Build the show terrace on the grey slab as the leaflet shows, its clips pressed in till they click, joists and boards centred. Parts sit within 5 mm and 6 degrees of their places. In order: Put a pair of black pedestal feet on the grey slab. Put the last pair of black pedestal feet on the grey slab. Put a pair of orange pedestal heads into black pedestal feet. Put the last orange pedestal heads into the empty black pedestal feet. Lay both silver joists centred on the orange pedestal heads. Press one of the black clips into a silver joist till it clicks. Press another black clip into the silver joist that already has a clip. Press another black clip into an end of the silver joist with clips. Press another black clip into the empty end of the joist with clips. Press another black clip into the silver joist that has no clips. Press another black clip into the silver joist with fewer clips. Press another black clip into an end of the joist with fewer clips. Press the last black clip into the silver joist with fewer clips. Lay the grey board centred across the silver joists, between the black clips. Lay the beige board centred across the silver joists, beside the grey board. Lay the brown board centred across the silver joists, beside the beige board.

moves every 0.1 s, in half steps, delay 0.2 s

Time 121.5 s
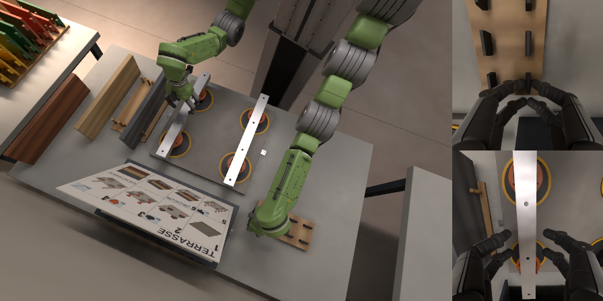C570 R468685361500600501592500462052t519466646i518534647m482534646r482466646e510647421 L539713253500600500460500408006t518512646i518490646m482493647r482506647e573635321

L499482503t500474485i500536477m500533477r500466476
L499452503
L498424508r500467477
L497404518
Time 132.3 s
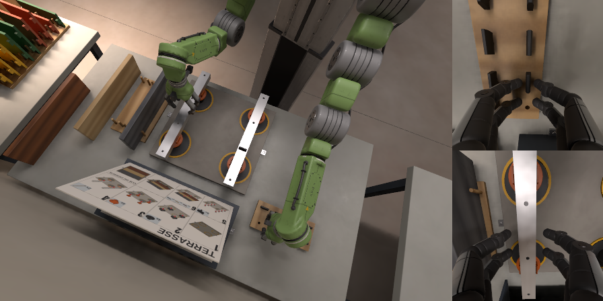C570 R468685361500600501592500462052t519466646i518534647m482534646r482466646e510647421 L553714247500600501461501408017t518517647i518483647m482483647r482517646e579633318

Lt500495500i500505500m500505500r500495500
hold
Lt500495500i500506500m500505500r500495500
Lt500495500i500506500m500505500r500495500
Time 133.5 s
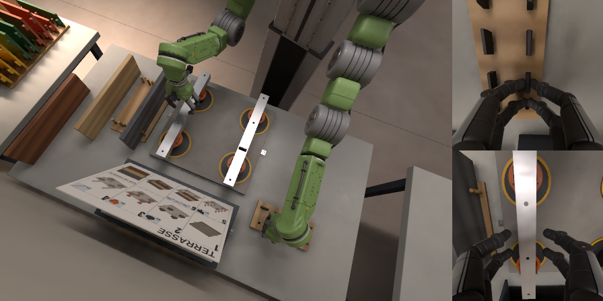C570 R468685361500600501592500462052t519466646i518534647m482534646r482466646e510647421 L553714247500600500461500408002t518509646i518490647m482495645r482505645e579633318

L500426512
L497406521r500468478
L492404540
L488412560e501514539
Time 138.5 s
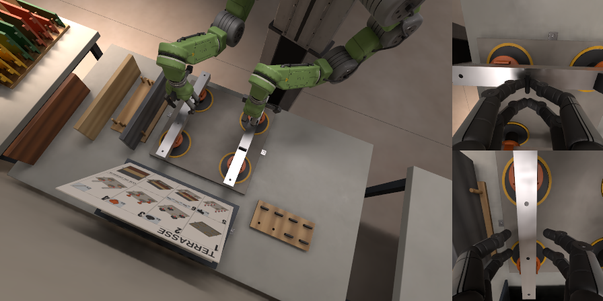C570 R468685361500600500592500462052t519466646i518534647m482534646r482466646e510647421 L534689351500600502462502408002t518509646i518491647m482495645r482505645e604642379

hold
L501504502
L503510501
L503514501
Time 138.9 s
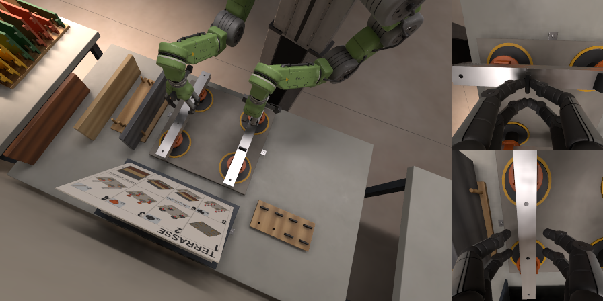C570 R468685362500600501592500462052t519466646i518534647m482534646r482466646e510647421 L534689351500600502462502408002t518509646i518491647m482495645r482505645e604642379

L501514502
L501512502
L502514503
L502514503
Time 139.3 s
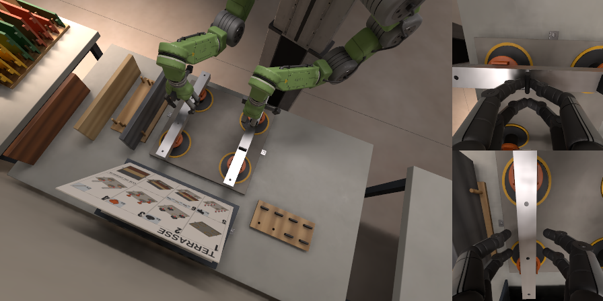C570 R468685362500600501592500462052t519466646i518534647m482534646r482466646e510647421 L534692351500600502462502408001t518508646i518491647m482495645r482505645e604643379

L502514503
L502514503503500501500
hold
hold
L501498502t500480490i500530483m500525485r500475485
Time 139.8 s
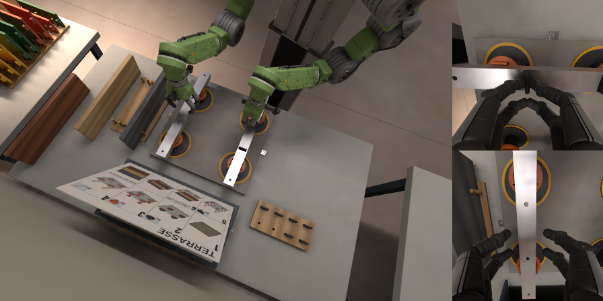C570 R468685362500600500592500462052t519466646i518534647m482534646r482466646e510647421 L534692351500600502462502408001t519508646i518491646m482495645r482505645e604643379

L502496503t500493497i500511496m500509496r500491496
L502498503t500500499i500499500m500499500r500501500
Lt500501500
L501498502t500501499i500499499m500499499r500501499
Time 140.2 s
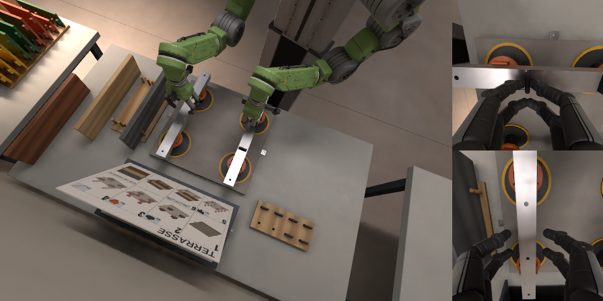C570 R468685361500600501592500462052t519466646i518534647m482534646r482466646e510647420 L534692351500600503462503408003t519509646i518490647m482494646r482505645e604643379

L503492501t500501499i500498499m500499499r500501499
L504470495t500505499i500494499m500494500r500506500
L506450484t500507500i500494500m500492501r500508501
L515454453t500504500i500496500m500493501r500508501
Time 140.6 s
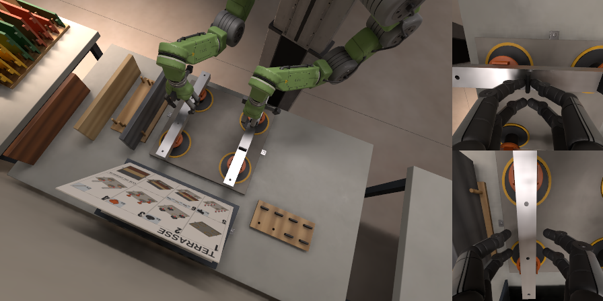C570 R468685362500600501592500462052t519466646i518534647m482534646r482466646e510647421 L534690351500600503462503408008t519512646i518488646m482492645r482508645e604642379

L526472417t500501501m500495501r500505501
L529486401
L532496397497502499500
L532500397
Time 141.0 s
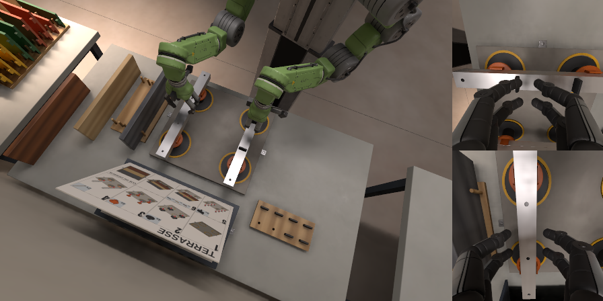C570 R468685362500600500592500462052t519466646i518534647m482534646r482466646e510647421 L538682338499600504462503408018t519517646i518483646m482484646r482516646e599639377

L533500396
L533500396
L532500397
L532500397
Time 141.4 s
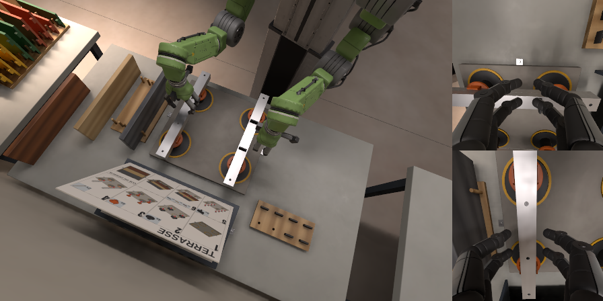C570 R468685361500600501592500462052t519466646i518534647m482534646r482466646e510647421 L544682318499600503461503408018t519517647i518483646m482484646r482516646e594640371

L532498397
L532498397
L532500397
L532500397494500499500
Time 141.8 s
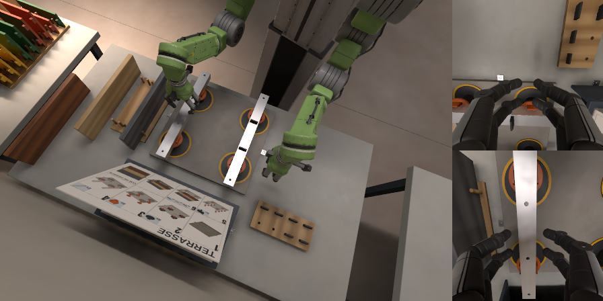C570 R468685361500600500592500462052t519466646i518534647m482534646r482466646e510647421 L551682295499600503461503408018t519517647i518483646m482484646r482516646e589639358

L531500395
L530504398
L530510398
L529522401
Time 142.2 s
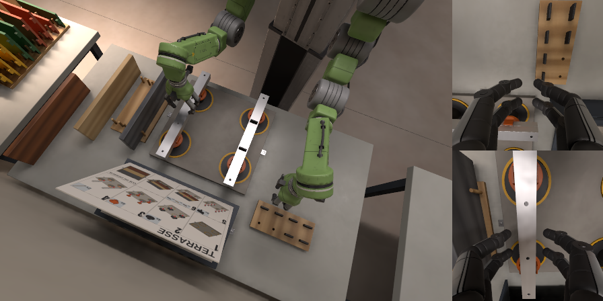C570 R468685361500600500592500462052t519466646i518534647m482534646r482466646e510647421 L558683272500600503461502408018t519517647i518483646m482483646r482516646e586637341

L528534406
L523554421
L516568440
L509564466
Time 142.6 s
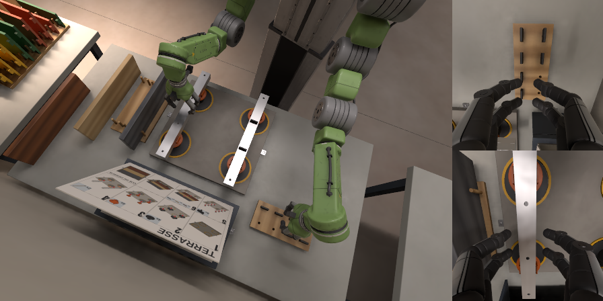C570 R468685361500600501592500462052t519466646i518534647m482534646r482466646e510647421 L565689248500600503461503408018t519517647i518483646m482483646r482516646e585631320

L501548487
L500526500
L498508504
L497500502
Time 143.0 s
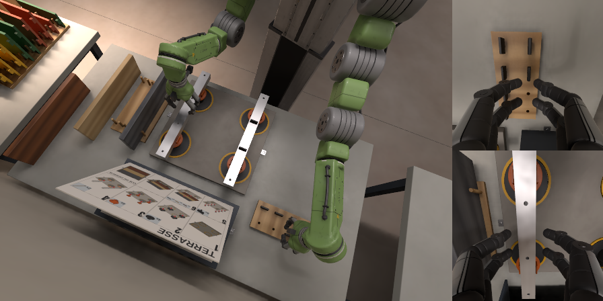C570 R468685361500600501592500462052t519466646i518534647m482534646r482466646e510647421 L567701241500600502461502408018t519517647i518483646m482483646r482516646e585630315

L499500503
hold
hold
L499498503
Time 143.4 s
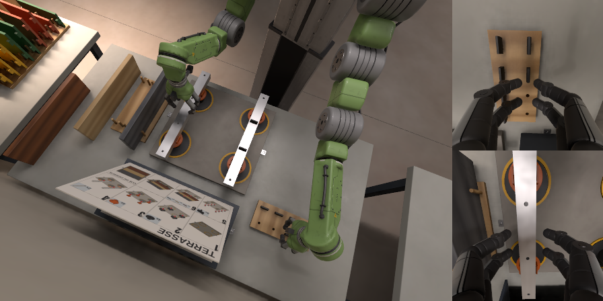C570 R468685361500600501592500462052t519466646i518534647m482534646r482466646e510647421 L567702241500600501461501408018t519517647i518483646m482483646r482516646e585630315

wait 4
L498496504
hold
hold
hold
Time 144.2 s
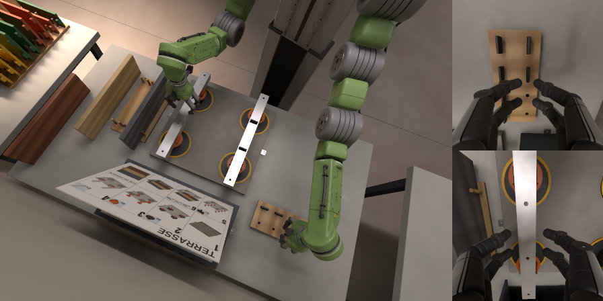C570 R468685361500600501592500462052t519466646i518534647m482534646r482466646e510647421 L566702241500600501461501408018t519517647i518483646m482483646r482516646e585630315

L500524504498500501500
L502548503496500500500
L502550503
L501538502
L499522503
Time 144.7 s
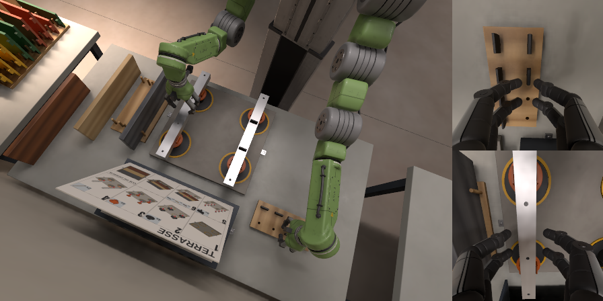C570 R468685361500600501592500462052t519466646i518534647m482534646r482466646e510647421 L567709241500600500461500408018t519517647i518483646m482483646r482516646e585631315

L499506503
hold
hold
Lt500497500i500502500m500502500r500498500
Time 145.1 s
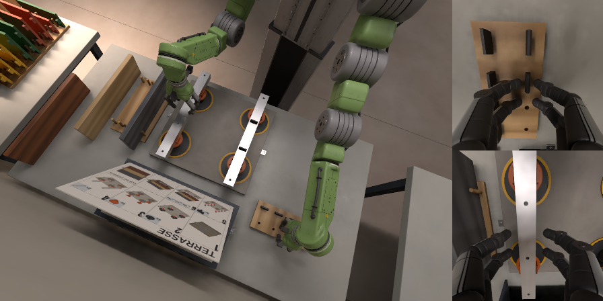C570 R468685361500600501592500462052t519466646i518534647m482534646r482466646e510647421 L567714241500600500461500408018t519517647i518483646m482483646r482516646e585631315

Lt500495500i500504500m500504500r500496500
Lt500495500m500504500r500496500
Lt500495500i500504500m500505500r500496500
Lt500495500i500504500m500505500r500496500
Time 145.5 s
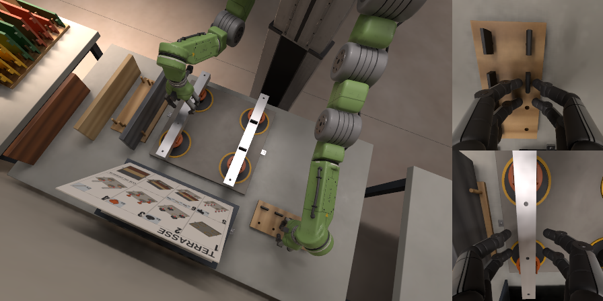C570 R468685361500600501592500462052t519466646i518534647m482534646r482466646e510647421 L567714241500600499461499408012t519513647i518485646m482486646r482514646e585631315

Lt500495500i500504500m500505500r500496500
Lt500500499i500499500m500505500r500496500
Lt500501499m500505500r500495500
Lr500495500
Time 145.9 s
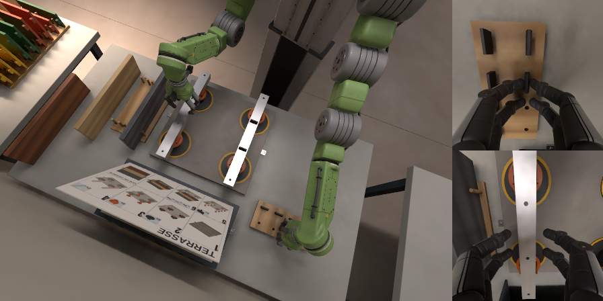C570 R468685361500600501592500462052t519466646i518534647m482534646r482466646e510647421 L567714241500600499461499408006t519509647i518487647m482491647r482510646e585631315

Lt500494498i500509497m500507497r500494497
Lt500484493i500523489m500520488r500480488
Lt500476487i500534480m500532478r500469479
L499492503t500475485i500536478m500534476r500467477
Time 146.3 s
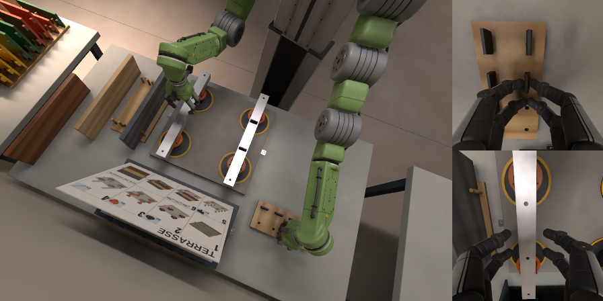C570 R468685361500600501592500462052t519466646i518534647m482534646r482466646e510647421 L567714241500600499461499408004t519509646i518488646m482494647r482506646e585631315

L499468503t500475485
L500442504
L500438504i500535478
L500446504
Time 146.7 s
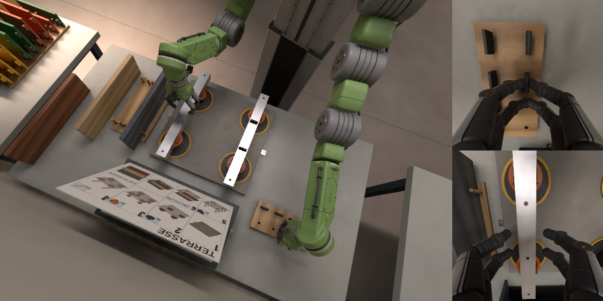C570 R468685361500600501592500462052t519466646i518534647m482534646r482466646e510647421 L567711241500600499461499408002t519507646i518489646m482496645r482505645e585632315

L499468503
hold
hold
L501498502
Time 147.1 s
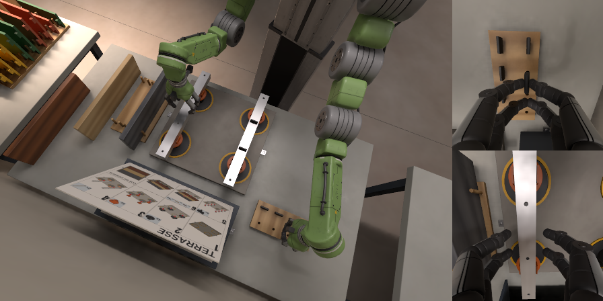C570 R468685362500600501592500462052t519466646i518534647m482534646r482466646e510647421 L567700242500600499461499408002t519507646i518489646m482496645r482505645e585631317

hold
B498497505
B494490518
B489479536
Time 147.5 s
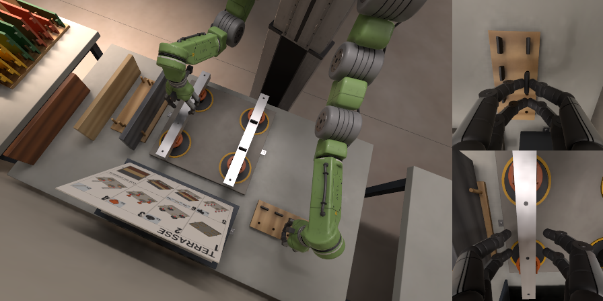C570 R468685361500600501592500462052t519466646i518534647m482534646r482466646e510647421 L567700241500600499461499408002t519507646i518489646m482496645r482505645e586631317

B484470550
B482465558
B482465559
B484469552
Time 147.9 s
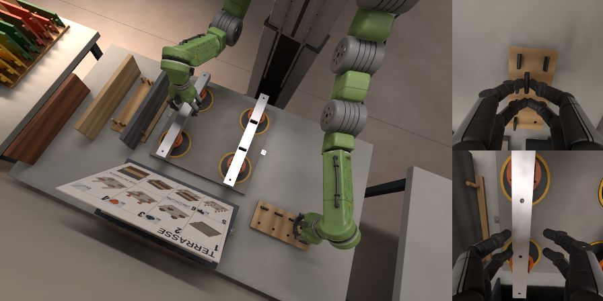C570 R471685359500600501596500471052t519466646i518534647m482534646r482466646e507647423 L581701249500600500470500405002t519507646i518489646m482496645r482505645e592632327

B488478538
B494489521
hold
hold
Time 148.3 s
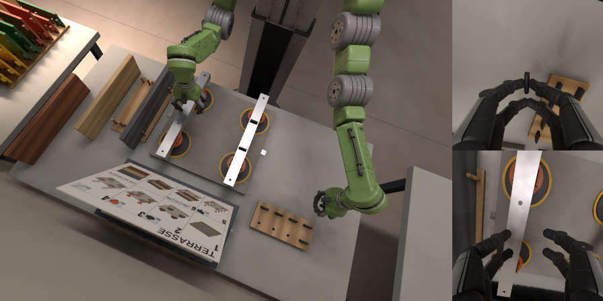C570 R475684359500600500599500486052t519466646i518534647m482534646r482466646e501647426 L600699268500600499485499401002t519507646i518489646m482496645r482505645e600631344

hold
hold
hold
hold
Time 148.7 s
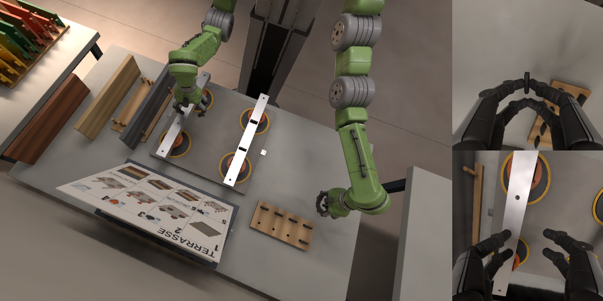C570 R476685357500600501599500487052t519466646i518534647m482534646r482466646e501647426 L602701266500600500486500401002t519507646i518489646m482496645r482505645e601631345

hold
hold
hold
Ri500499500 L499498504
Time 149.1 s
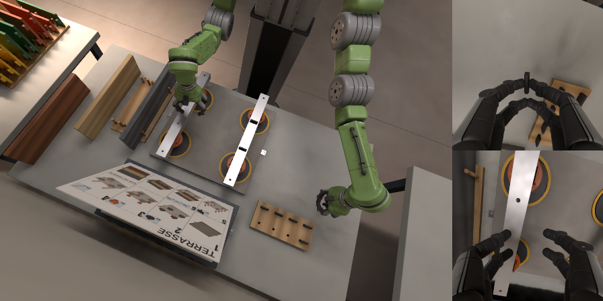C570 R476685358500600500599500487052t519466646i518534647m482534646r482466646e501647426 L602700268500600499486499401002t519507646i518489646m482496645r482505645e601631345

Rt500505500i500495500m500495500r500505500 L486494529500502500500
L472488559500504500500
Rt500505500i500495500r500505500 L459484582500504500500
Rt500505500i500495500m500495500r500505500 L451482593500506500500
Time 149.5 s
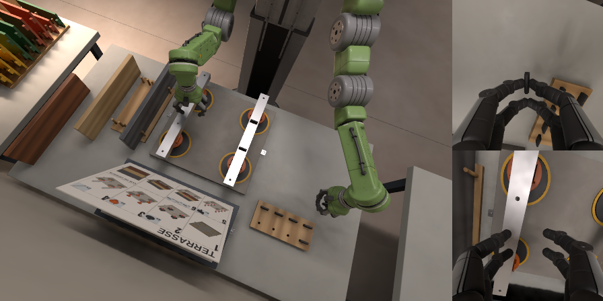C570 R476685357500600501599500487050t519467647i518532647m482533646r482467646e501647426 L601700269500600499486499401002t519507646i518489646m482496645r482505645e600633348

Rt500505500i500495500m500495500r500505500 L449484598500506500500
Rt500505500i500495500m500495500r500505500 L449484600502506499500
Rt500505500i500495500m500495500r500505500 L449486600503506501500
Rt500505500i500495500m500495500r500505500 L451486597503506501500
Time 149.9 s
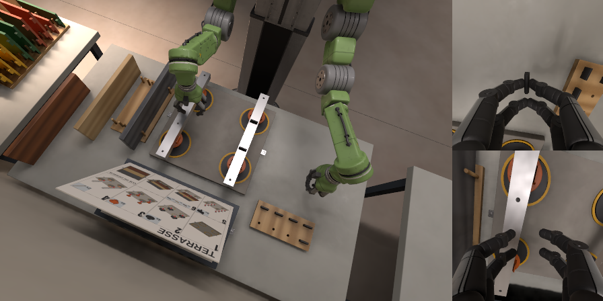C570 R476685358500600501599500487036t519474647i518526647m482527646r482473647e501647426 L591697288500600498482498402002t519507646i518489646m482496645r482505645e597643366

Rt500505500i500495500m500495500r500505500 L449484598503506501500
Rt500505500i500495500m500495500r500505500 L449484600503508501500
Rt500505500i500495500m500495500r500505500 L449484600503508501500
R504498501t500505500i500495500m500495500r500505500 L449484600503506501500
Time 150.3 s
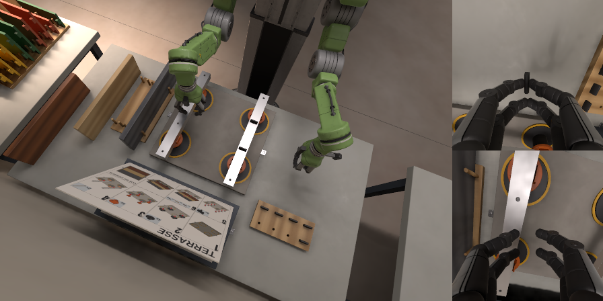C570 R476685358500600501599500487024t519480646i518520647m482521646r482479646e501647426 L580694309500600498477498403002t519507646i518489646m482496645r482505645e595647385

R528500489498504494500t500505500i500495500m500495500r500505500 L449486598502506499500
R556504478498508488500t500505500i500495500m500495500r500505500e506494492 L451486597502506499500e506496534
R580506469497510484500t500505500i500495500m500495500r500505500e510490491 L451486599503506501500e521492554
R593506462496512480500t500505500i500495500m500495500r500505500e511498488 L451486599503506501500e516492533
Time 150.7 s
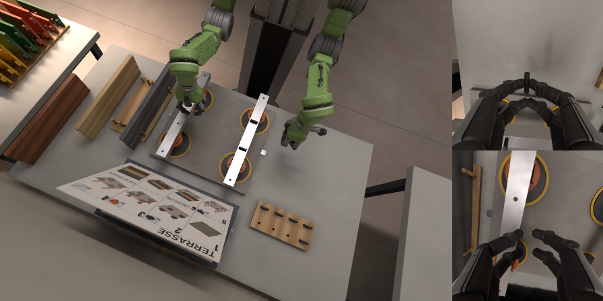C570 R480685356503600500599497485011t519488646i518514647m482515646r482485647e502647425 L568690333501600498472498404002t519507646i518489646m482496645r482505645e598647404

R601506460493514479500t500505500i500494500m500495500r500505500e511514482 L449486600503506501500e532482542
R602506458493514477500t500504500i500494500m500495500r500505500e512522484 L449486600503506501500
R600504458491514478500m500495500r500505500 L451484599503506501500
R601506460491514478500t500504498i500494497m500496498r500505498 L451486599503506501500
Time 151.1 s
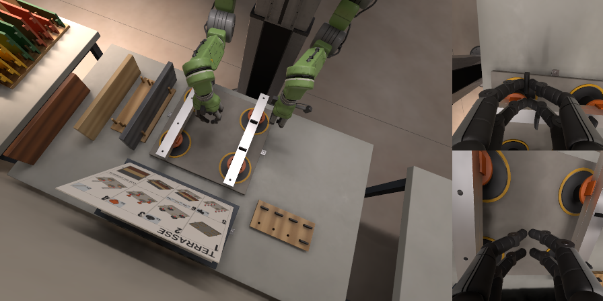C570 R500687347517599497596483476000t519494647i518508647m482509647r482491647e504648421 L557686354500600498467499406002t519507646i518489646m482496645r482505645e605643414

R601506460491514478500t500505498i500493497m500495498r500506498 L451486597503506501500
R595506462492514480500i500493497m500495498 L453486590503506501500
R578504469493510483500m500495498r500505498 L465494570503504501500
R558504478494508487500 L478502545503504501500
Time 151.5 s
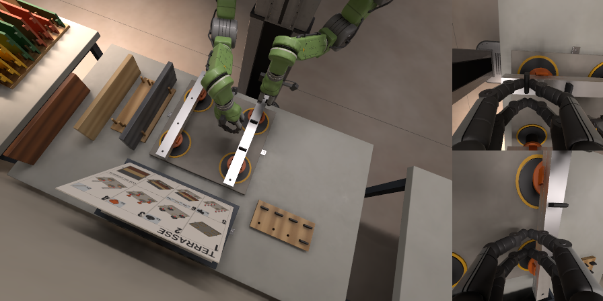C570 R520688339529595490590469469000t519494647i518507647m482507646r482494647e507652419 L548684372500600499463499407002t519507646i518489646m482496645r482505645e610640414

R532512488495506491500 L487502525
R510518497 L493500513
R497520505
R494520506i500494497
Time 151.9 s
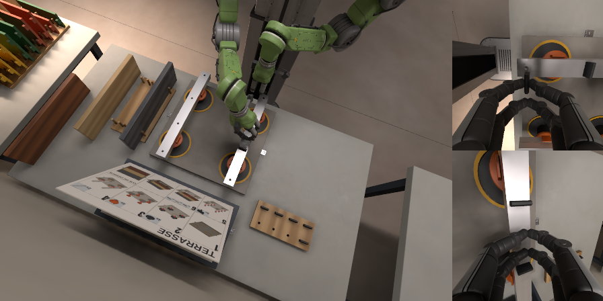C570 R533691333537592485584460464000t519495647i518507647m482507646r482494647e509653418 L542683383500600499461499408002t519507646i518489646m482496645r482505645e611639413

R495516506t500502499r500504498 L501500502
Rt500510495i500479490m500482491r500516492
R499514504t500518489i500466479m500469481r500528482
Rt500522485i500461472m500463474r500533476
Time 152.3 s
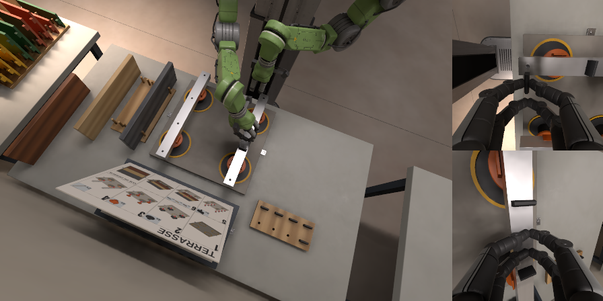C570 R532693334538591484584459464000t519498645i518509647m482508647r482496645e509654419 L542683383500600500461500408002t519507646i518489646m482496645r482505645e611639413

Rt500522486i500461473m500464475r500532477
hold
Rr500531478
hold
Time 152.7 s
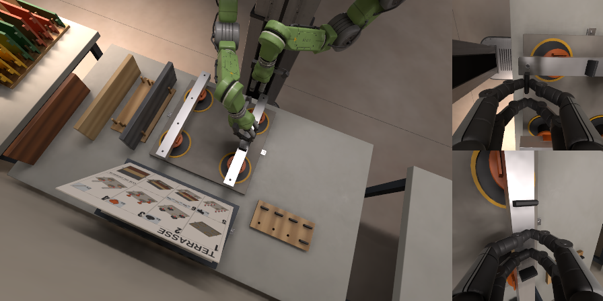C570 R532693334538591483584459464000t519500644i518508647m482507646r482498644e509654419 L542683383500600500461500408002t519507646i518489646m482496645r482505645e611639413

L502500499
hold
hold
L500500500
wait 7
L510506497502500499500
L517510493506500498500
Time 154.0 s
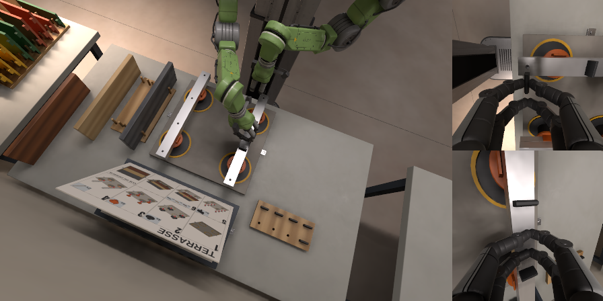C570 R532693334538591483584459464000t519500644i518508647m482507646r482498644e509654419 L542683383500600500461500408002t519507646i518489646m482496645r482505645e611639413

L518512492506500498500
L518514492506500498500
L511514495
L503512497
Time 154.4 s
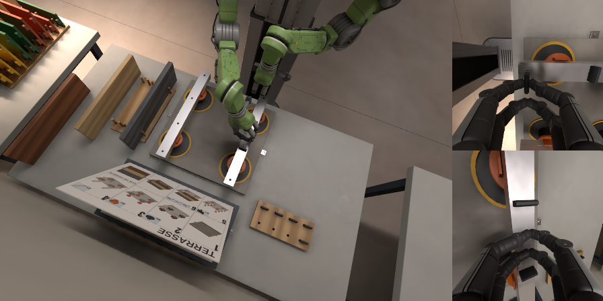C570 R532693334538591483584459464000t519500644i518508647m482507646r482498644e509654419 L546686381501600503461503408002t519507646i518489646m482496645r482505645e612639414

L500514500
L501514502
L500508500
hold
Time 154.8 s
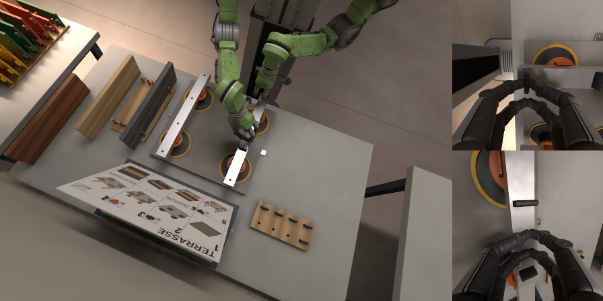C570 R532693334538591483584459464000t519500644i518508647m482507646r482498644e509654419 L547689381501600504461505408002t519507646i518489646m482496645r482505645e612641415

hold
hold
L501504502
L501508502
L502512499
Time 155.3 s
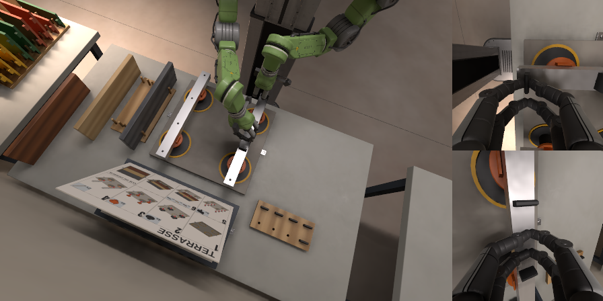C570 R532693334538591483584459464000t519500644i518508647m482507646r482498644e509654419 L546690381501600504461504408002t519507646i518489646m482496645r482505645e612641415

L502512499
L500514500
L501514502
L501514502
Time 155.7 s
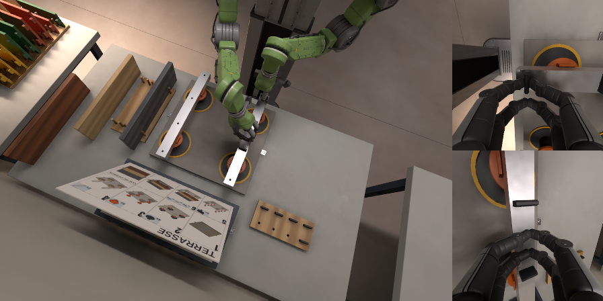C570 R532693334538591483584459464000t519500644i518508647m482507646r482498644e509654419 L546692381501600504461504408002t519507645i518489646m482496645r482505645e612642415

hold
L503514501
hold
hold
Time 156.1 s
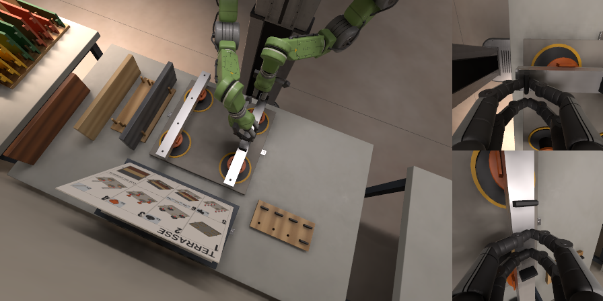C570 R532693334538591483584459464000t519500644i518508647m482507646r482498644e509654419 L546692381501600504461504408001t519506645i518489645m482496645r482505645e612642414

R501504502t500518489i500464476m500467478r500528481 L503504501t500488494i500520491m500518490r500482490
R501500502t500506496i500479488m500482489r500513492 L503496501t500501500i500501500m500501500r500499500
R501500502t500491501i500499497m500501498r500495500 L502494499i500499500m500499500r500501500
Rt500486502i500507499m500508500r500488502 Lt500501500i500499500m500499500r500501500
Rt500488503i500507500m500508501 Lt500501499i500499499m500499499r500501499
R499496504t500489504r500490503 L501494502t500502499i500499499m500498499r500502499
